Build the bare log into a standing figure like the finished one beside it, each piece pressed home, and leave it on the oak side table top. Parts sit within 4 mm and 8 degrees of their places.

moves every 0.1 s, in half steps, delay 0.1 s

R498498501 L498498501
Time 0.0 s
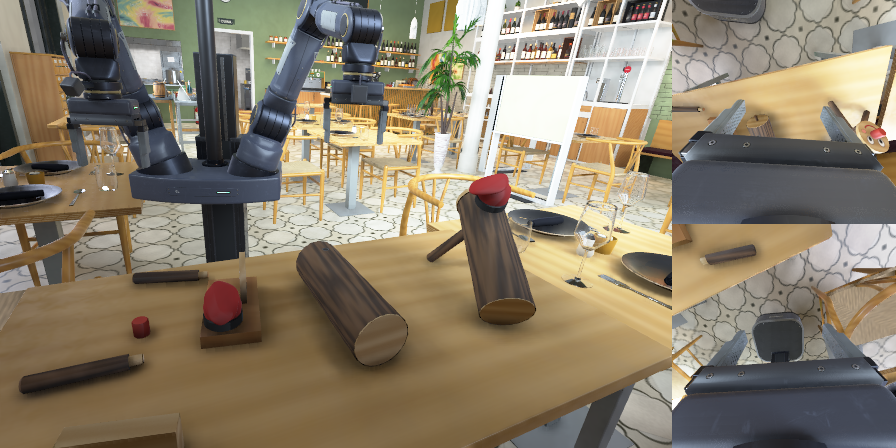C521 R389546437500600500401500489110e352460501 L512532461500600500599500511110e485459534

B503502502
B510507506
B521515512
B531522518
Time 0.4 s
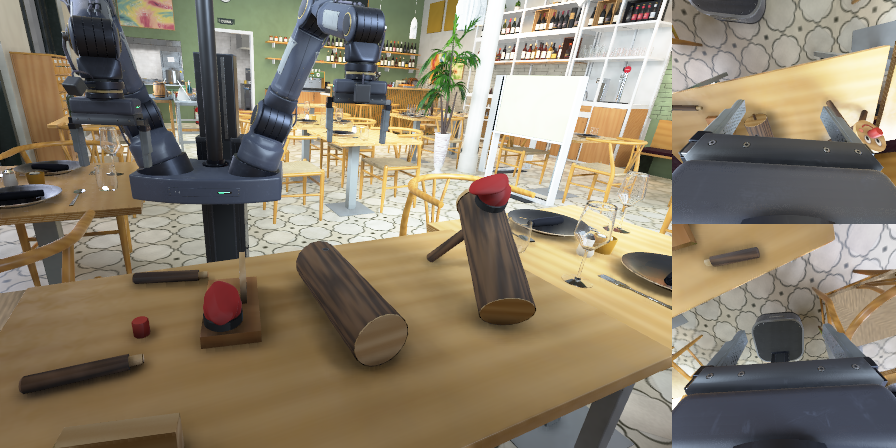C521 R390546436500600500401500488110e354460499 L513532461500600500599500512110e486459533

B540529523
B545533527
B550537530
B553539532
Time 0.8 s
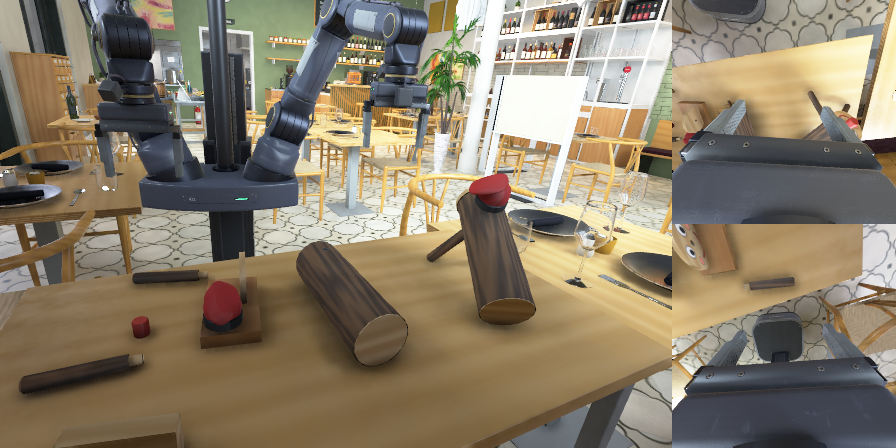C521 R416546419500600500402500481110e371460482 L536532453500600500598500519110e501459524

B554540532
B550537530
B547534528
R496498505 L496496505 B541529524
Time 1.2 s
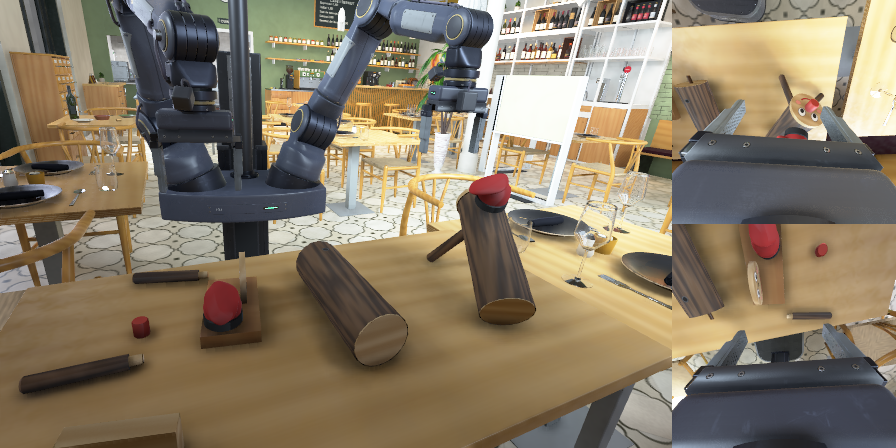C521 R448546401500600500404500472110e398460461 L565532447500600500596500528110e524459515

B533524519
B523517514
B513509508
hold
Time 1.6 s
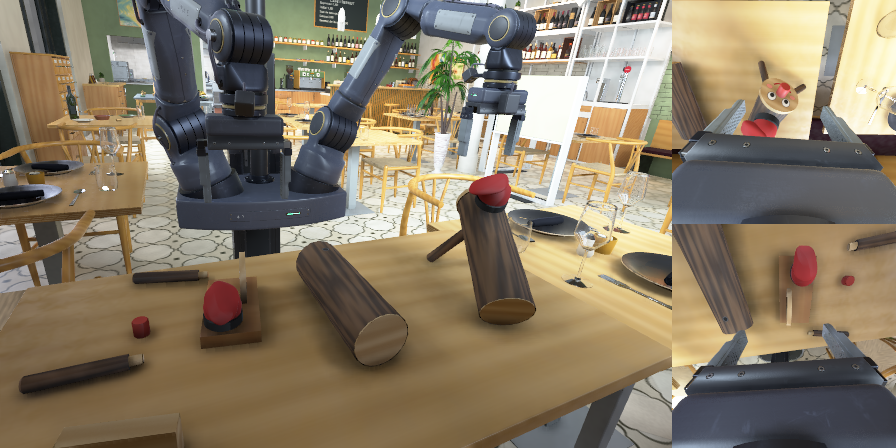C521 R467546393500600500406500467110e416460448 L582532444500600500594500533110e538459510

hold
hold
hold
hold
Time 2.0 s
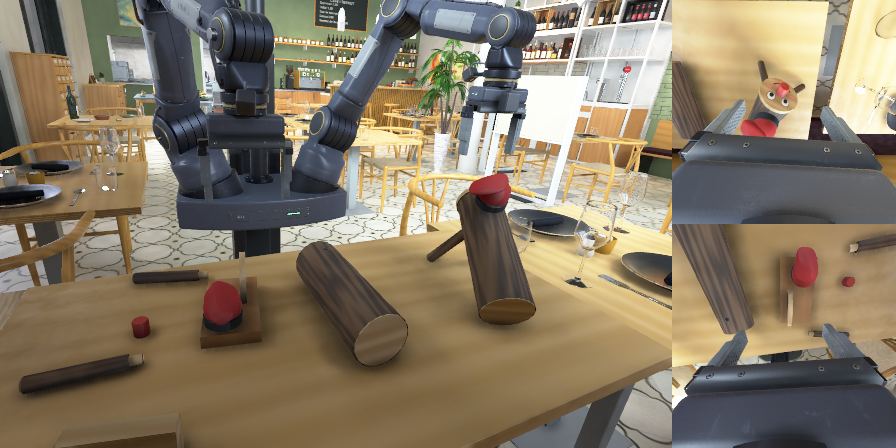C521 R467546393500600500406500467110e417460447 L581532444500600500594500533110e539459509

hold
hold
R480504484501482494460 L472506490
R461510463502462489460 L441514476
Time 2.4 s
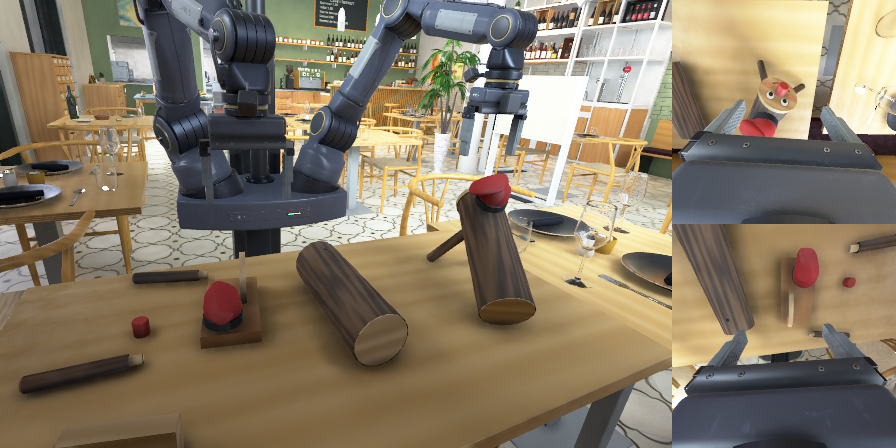C521 R467546393500600500406500465110e417460447 L581532444500600500594500533110e539459509

R439516444503444483460 L411520463500498500500
R426520431501430480460 L394524455
R420526426499424477460 L386528451500498500500
R420532426496424476473 L387528448500498500500
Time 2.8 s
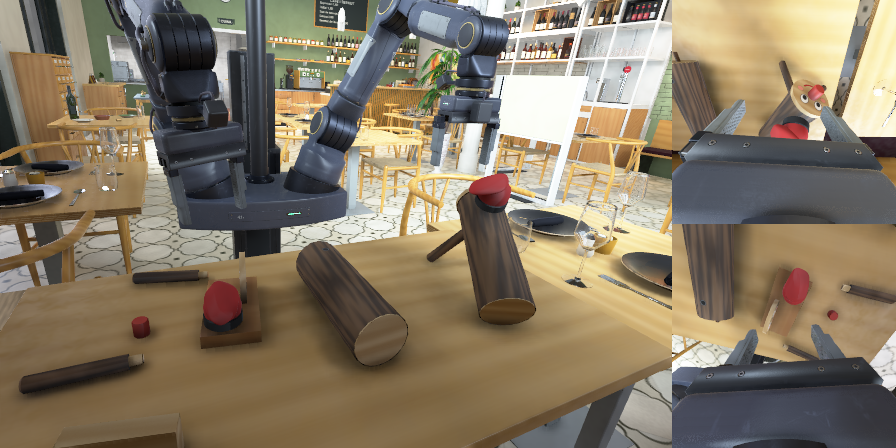C521 R456549382510599504425510435078e408464440 L566537437500600500594500534110e537458507

R424538428495426477500 L390528446500496500500
R424544428491426475500 L389530444
R430554431490430473500 L392534442500498500500
R433564434488432474500 L394538441498498501500
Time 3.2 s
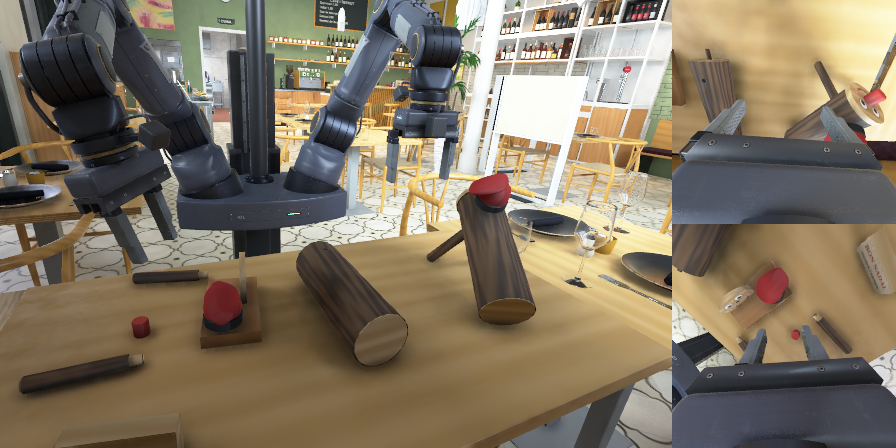C521 R438559364525596510478516404051e396474428 L539544424500600501593500536110e534459499

R440576439486436476500 L398542440498496501500
R448582446484440475500 L403548440
R463584458486450478500 L408554441500498500500
R477580469486462483500 L413562445500498500500
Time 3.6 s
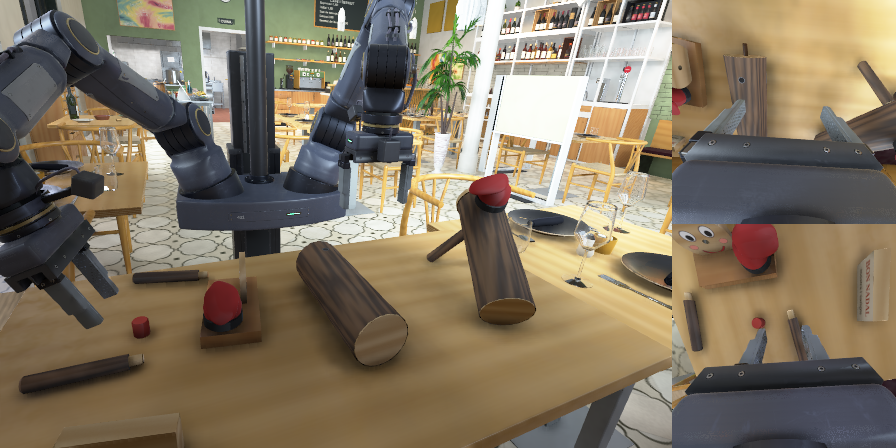C521 R426575351537592516525506403051e388493416 L518554410500600500593500538110e528463484

R496562486491478489500 L422570451498498501500
R507536500496492498500 L438572460498498501500
R511514505 L463562476498498501500
L487544492
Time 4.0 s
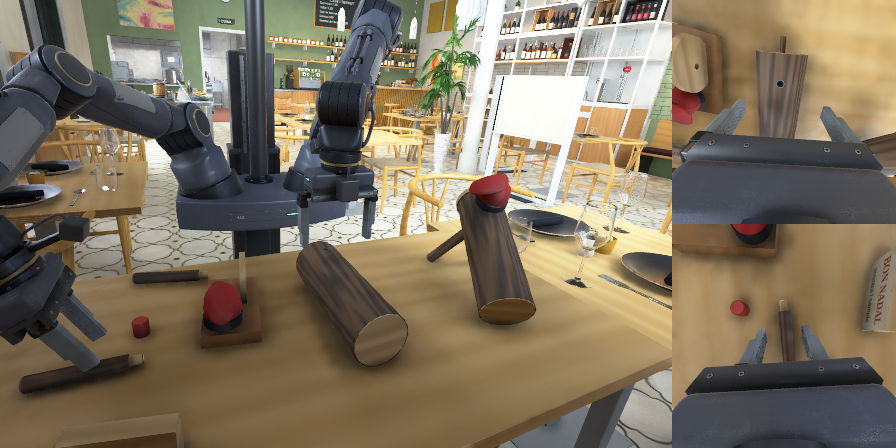C521 R425587349540590517539500408051e386506411 L502569400500600501592499539110e520471468

R501498504 L501520502
hold
hold
R501498502
hold
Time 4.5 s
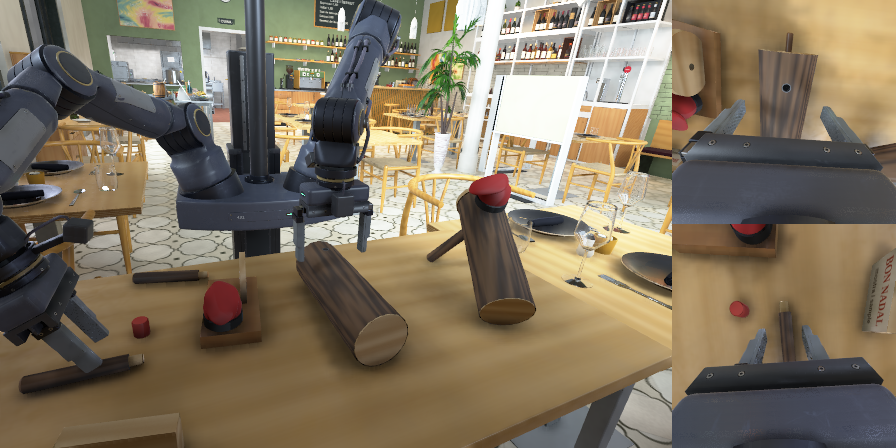C521 R425587349540590517538500408051e386506411 L502573400500600500592500540110e519473465

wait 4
R501496504 L501498504
R502496506
L501498504
hold
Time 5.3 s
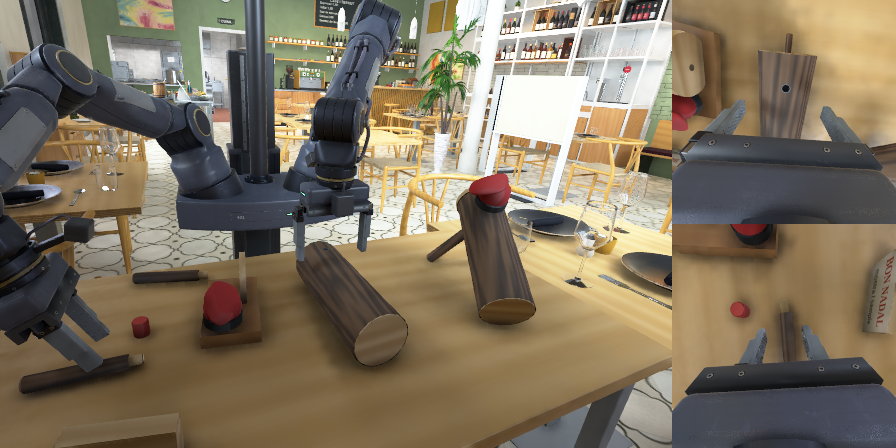C521 R425587349540590517538500408051e386505411 L502573400500600500592500540110e519473465

hold
R510514501500498500500 L503524501
R520530501500498500460 L503552498
R522538505500498500460 L503576498
R516530506500500500460 L503584498
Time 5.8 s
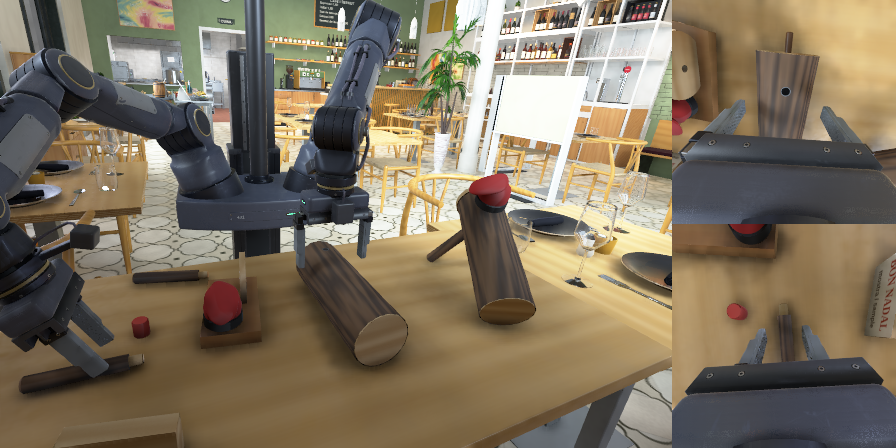C521 R427590349540590517539500408051e387508410 L502578400500600500592500540110e519475463

R509516506 L501576502
R503504505500500500464 L501558502497500499460
L501532502497498499460
L502514503500498500460
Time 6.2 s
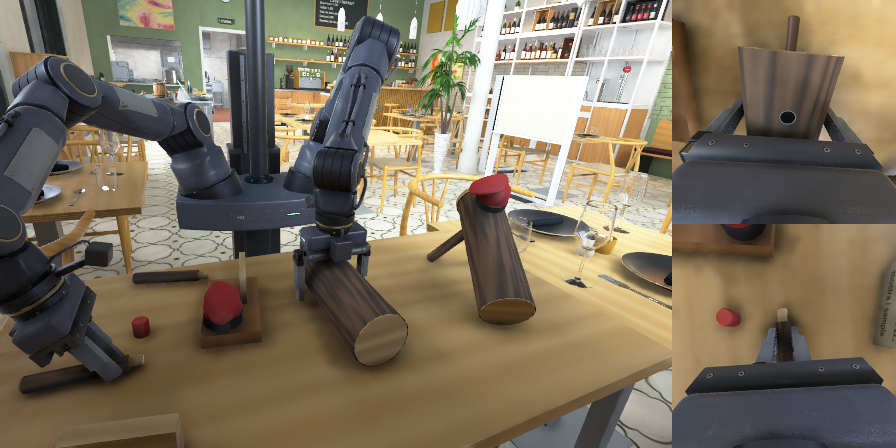C521 R430595349540590518539500408020e388510409 L502594399500600500592500540110e518483456

L501506502
L501506502500500500460
L501506502500500500460
L502506503500500500490
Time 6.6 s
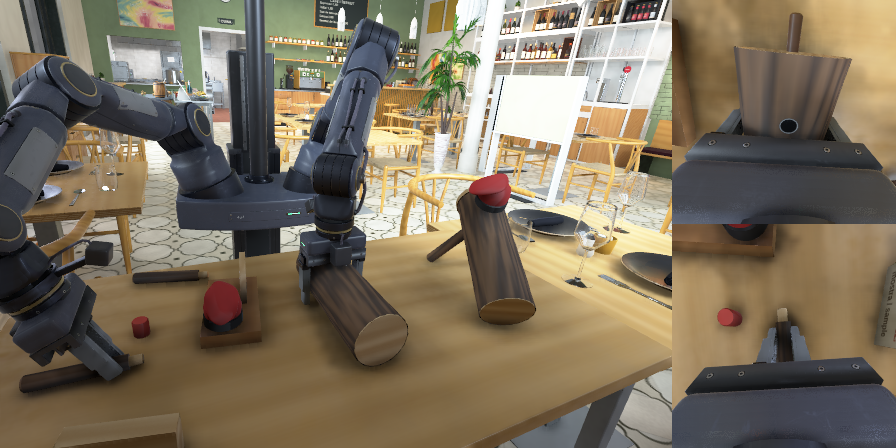C521 R429595350540590518540500408019e388510409 L502595399500600500592500540090e518484456

L502506503500500500490
L501506502500500500490
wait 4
R502474503499500498500 L501476502
R507448510498500494500 L498446504499496503500e512476521
R522426533495498477500 L479418504499482513500
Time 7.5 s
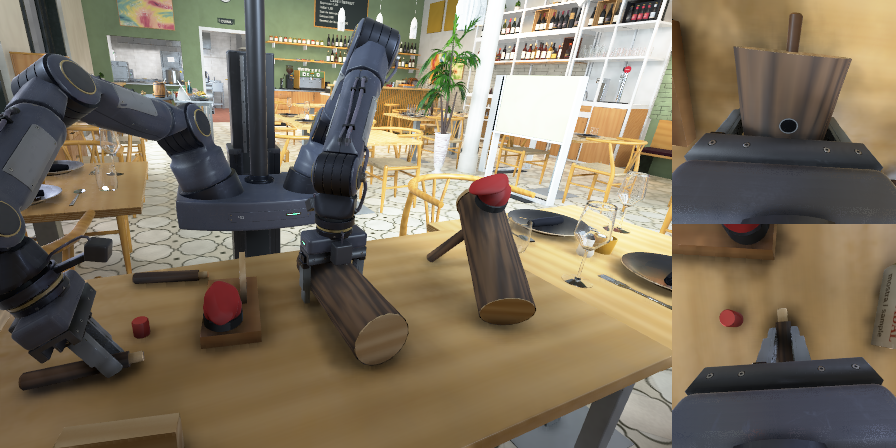C521 R430592350541590517539500408019e388509409 L502593400499600502591500540090e518483456

R538424558491496458500 L463406510500466522500
R543432572490496444500 L451414513503456529500
R538444576488496441500 L448430512506452532500
R535450582488498441500 L447442511509452532500
